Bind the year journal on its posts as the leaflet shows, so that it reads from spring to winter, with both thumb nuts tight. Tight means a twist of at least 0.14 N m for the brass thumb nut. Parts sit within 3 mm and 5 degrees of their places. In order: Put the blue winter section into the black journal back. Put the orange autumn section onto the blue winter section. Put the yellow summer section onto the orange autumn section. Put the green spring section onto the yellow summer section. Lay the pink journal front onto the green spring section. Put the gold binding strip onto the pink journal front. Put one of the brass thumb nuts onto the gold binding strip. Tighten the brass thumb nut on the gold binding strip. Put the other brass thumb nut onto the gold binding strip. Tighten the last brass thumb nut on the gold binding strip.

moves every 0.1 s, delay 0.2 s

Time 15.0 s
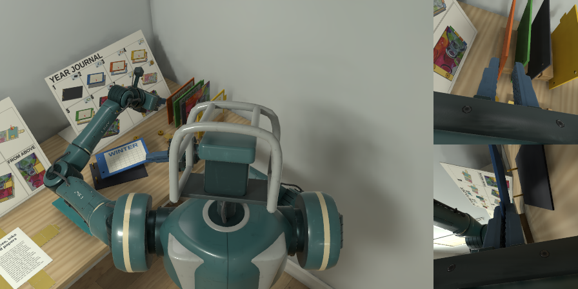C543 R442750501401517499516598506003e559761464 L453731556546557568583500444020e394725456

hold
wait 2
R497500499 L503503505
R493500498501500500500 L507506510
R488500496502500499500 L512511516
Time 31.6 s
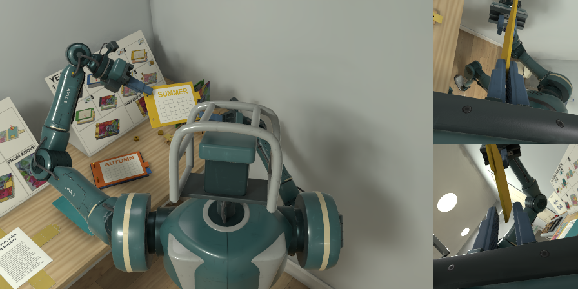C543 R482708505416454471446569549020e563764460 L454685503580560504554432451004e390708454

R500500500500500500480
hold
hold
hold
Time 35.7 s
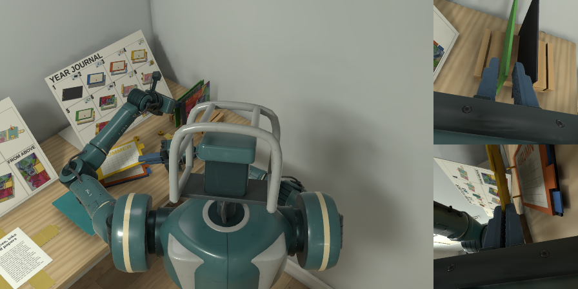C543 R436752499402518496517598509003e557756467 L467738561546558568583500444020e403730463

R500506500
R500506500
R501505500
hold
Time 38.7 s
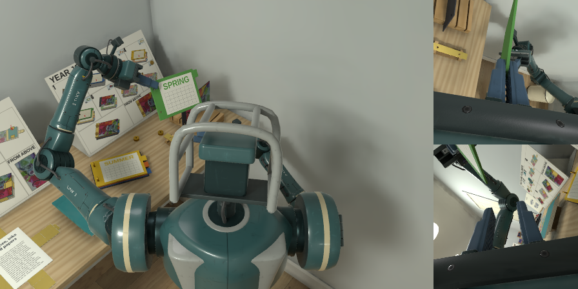C543 R487725506407465485462582542030e576770453 L456688513576561522561444445004e391709455

R515476504508496511500 L495493477488505497500
R501483501505497506500 L497496484492504498500
R495489499502499503500 L499498491496502499500
R496495499
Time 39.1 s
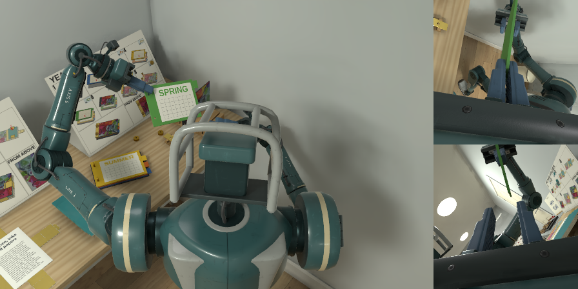C543 R494714508416453474446569549030e572767457 L454685503579561505555432451004e390708454

R498499499 L500499500499500500500
R499500500
L500500500
hold
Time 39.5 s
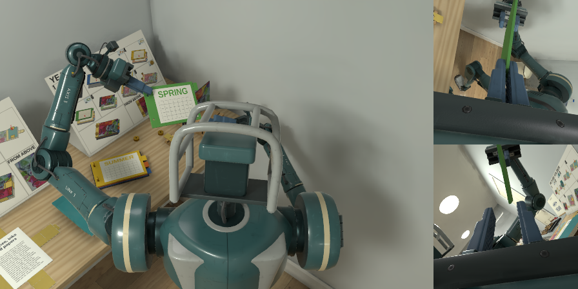C543 R493713507416452474446568549030e571767457 L454685503579561504555432452004e391708455

R499500500
R496498500500499500500
R491496500501498500495
R483492499501498499500
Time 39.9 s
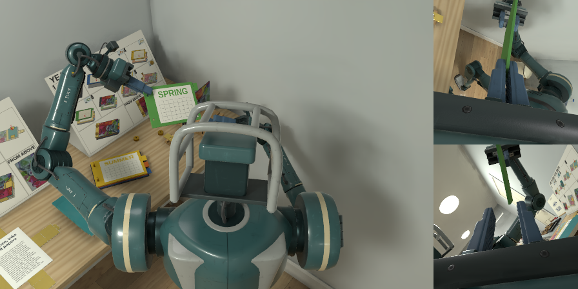C543 R493713507416452474446568549030e570767458 L454685503579561504555432452004e390708454

R478489497501498499493
R479489496
R484491496
R490495497
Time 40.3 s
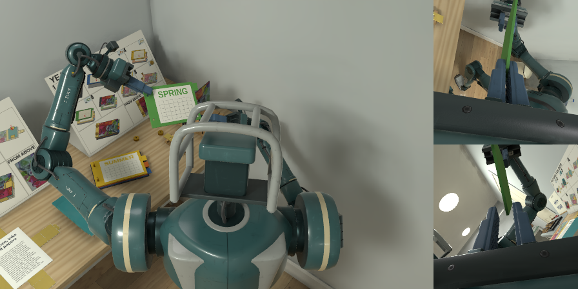C543 R485709506417453471445568548020e566764461 L454685503579561504555432452004e390708454

hold
hold
R500500500500500500480
hold
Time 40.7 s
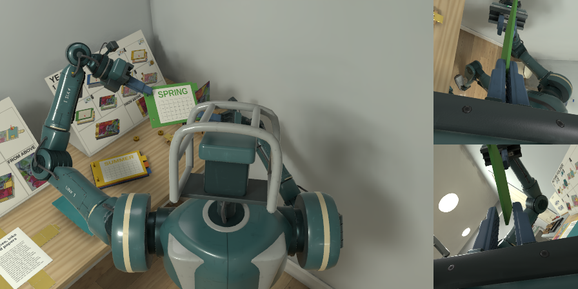C543 R482708505416453471445568548020e564764461 L454685503579561504555432452004e390708454

hold
hold
hold
hold
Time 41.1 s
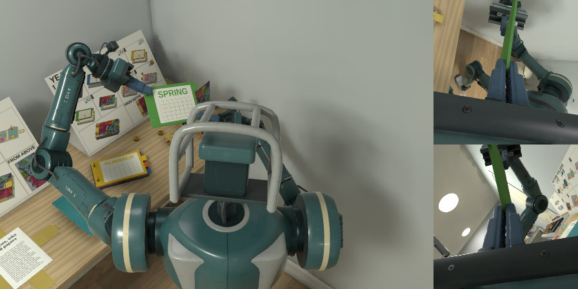C543 R482708505416453471445568548003e564764461 L454685503579561504555432452004e390708454

L500500500500500500516
hold
hold
hold
L498498500
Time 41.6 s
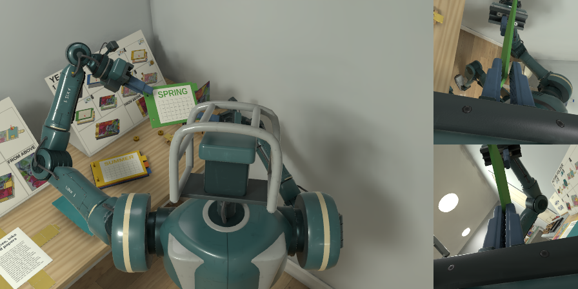C543 R482708505416453471445568548003e564764461 L454685503579561504555432452020e390708454

L494495500
R499500500499500500500 L490493501501500500500
R497502499499500498500 L487493504502499501500
R490509499497501495500 L491501510505498504500
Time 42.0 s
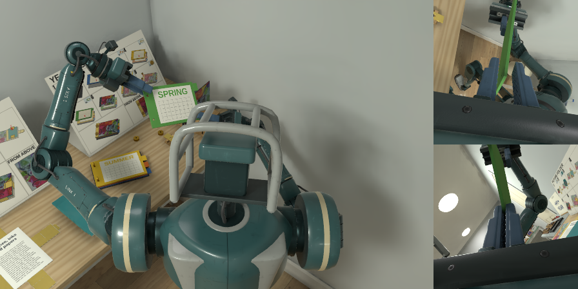C543 R482708505416453471445569548003e564764461 L451683503579561505555432451020e390707454

R480517499493502491500 L500513518509497507500
R469527498489503485500 L509526527513495509500
R460536498486504480500e506501498 L517536533516494511500
R455540497484505476500e507496503 L520542537519494512500
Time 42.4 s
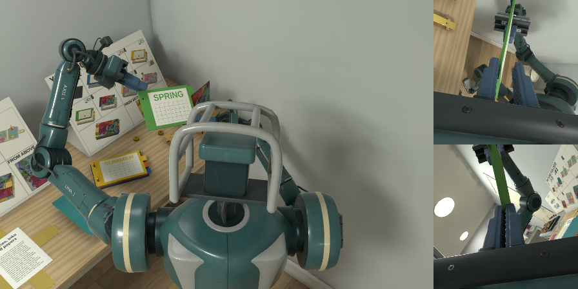C543 R477713505412459476452576544004e565765460 L450686509575565513561440448020e391707455

R456540496483505477500e505491507 L519543538521493513500
R456541496483506477500e503485513 L516545538522492513500
R457541496484505477500e498480517 L514544537523492512500
R461539496486505480500 L512543536523493510500
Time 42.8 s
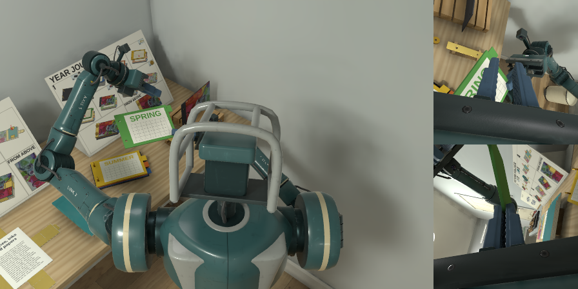C543 R458729503402486489484595527003e567762463 L457703524560570538574468441020e391714455

R469534497488504484500 L513541535520494507500
R479528498491503488500 L514537531515496504500
R489519499495501493500 L514530526510497501500
R495512499 L511521520
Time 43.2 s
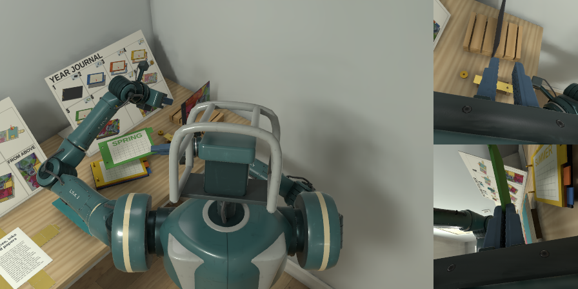C543 R444745502401512496511599509003e564754469 L463721539547562563582495443020e392723455

L508512513502499500500
L504506506
R500500500 L502502502
hold
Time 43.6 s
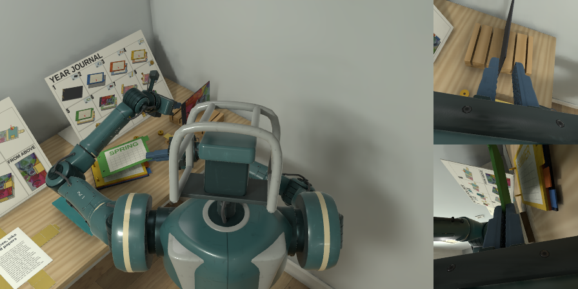C543 R442749501401516496516599507003e563754469 L467728546546558568583499444020e395726458

hold
hold
R497500499 L502503504
R493501498500501499500 L505507509
R488502496501501499500 L509513515
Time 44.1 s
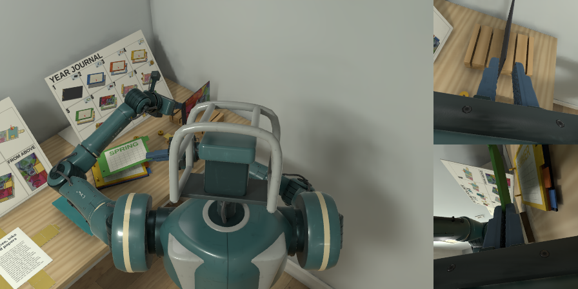C543 R442750501401516496516599507003e562755469 L467729547546558568583499444020e396727458

R486502495502500499500 L512515518
R489503496 L511514516
R493504498 L508510511
R497505499 L504505506
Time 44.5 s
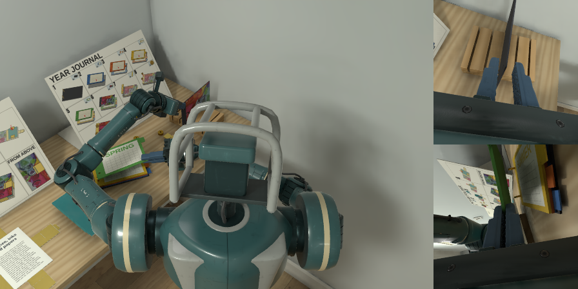C543 R437751500402517497517598508003e559753469 L472734553546558568583499444020e401729462

R499506499 L501502503501500500480
R500506500
R500506500 L500500500500500500500
R500506500
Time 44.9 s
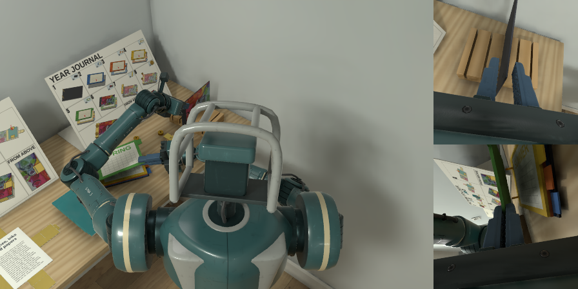C543 R436753499402518497517598508003e558755468 L473736555546557568583499444013e403729463

R500505500
L500500500
hold
R500500500
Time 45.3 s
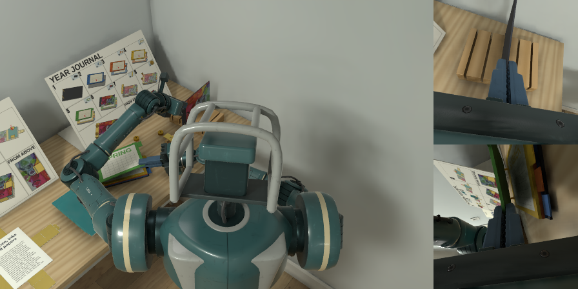C543 R436755499402518497517598508003e558756468 L473736555546557568583499444002e403729463

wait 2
R500500500500500500538 L500494500
L500487499
L498474497
L496464493
R501500500 L492455488
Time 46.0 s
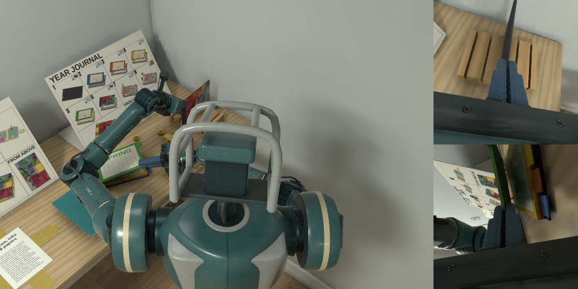C543 R436755499402518497517598508003e558756468 L473732555546558568583499444002e403727464

R503500500 L490451484
R507500499 L488448482499500499500
R512499499 L488452480498501498500
R519498500 L489461478495502497500
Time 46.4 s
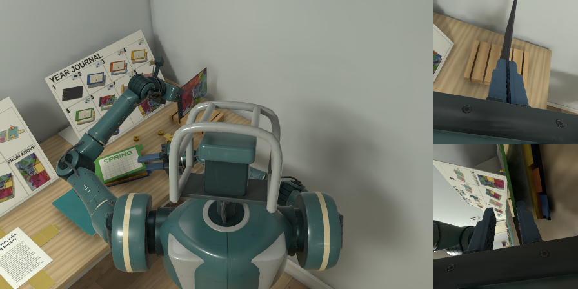C543 R436755499402518497517598508038e559756468 L469713550546558568583499444002e400718463

R525495501502500502491 L489472475492503496500
R531488504504500506500 L491482473488504494500
R536480507506499510494 L491487472486505493500
R542472509509498514500 L491489472486506492500
